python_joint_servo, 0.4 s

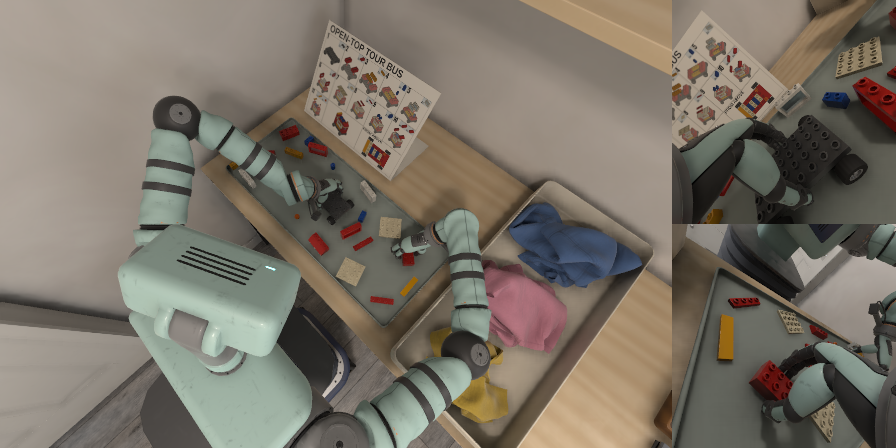R joints 82 33 -59 64 146 -113 -57, 538 -65 19, 0 0 -100, -75 67 0, 36, tips 12 15 104, 20 63 105, 5 64 105. L joints -57 146 52 122 58 -53 118, 497 215 36, 0 0 -100, -100 1 0, 60, tips 13 -1 104, 20 -73 105, 5 -74 105. Torso joints 154. Base. Camera 227 -146 897, 24 31 -92, 72 -69 -4
right.servo_j([1.428, 0.580, -1.026, 1.112, 2.542, -1.965, -0.988])
right.gripper.move(0.036)
right.move_thumb(0.012, 0.015, 0.104)
right.move_index(0.020, 0.063, 0.105)
right.move_middle(0.005, 0.064, 0.105)
left.servo_j([-0.987, 2.555, 0.904, 2.129, 1.017, -0.925, 2.054])
left.gripper.move(0.060)
left.move_thumb(0.013, -0.001, 0.104)
left.move_index(0.020, -0.073, 0.105)
left.move_middle(0.005, -0.074, 0.105)
torso.move(0.154)
base.move(0.000, 0.000, 0.000)

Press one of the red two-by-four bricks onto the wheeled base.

right.servo_j([1.434, 0.585, -1.025, 1.119, 2.550, -1.968, -0.977])
right.gripper.move(0.014)
right.move_thumb(0.012, 0.021, 0.104)
right.move_index(0.020, 0.057, 0.105)
right.move_middle(0.005, 0.056, 0.105)
left.servo_j([-0.982, 2.553, 0.903, 2.131, 1.022, -0.926, 2.051])
left.gripper.move(0.066)
left.move_thumb(0.011, 0.001, 0.104)
left.move_index(0.020, -0.077, 0.105)
left.move_middle(0.005, -0.078, 0.105)
